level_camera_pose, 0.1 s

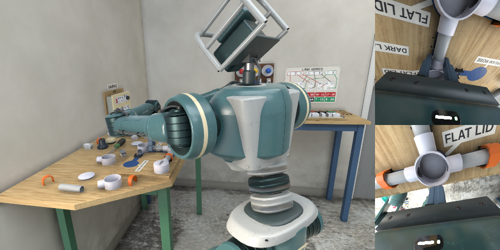R -42 397 1015, 2 100 0, 20 0 98, 0. L -193 397 1044, -6 99 -12, -18 -13 -98, 29. Base. Camera 1277, -1 26 96, 100 4 0
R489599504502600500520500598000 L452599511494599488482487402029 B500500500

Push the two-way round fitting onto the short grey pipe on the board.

R488599504500600500520500598000 L454599511497599487481486403000
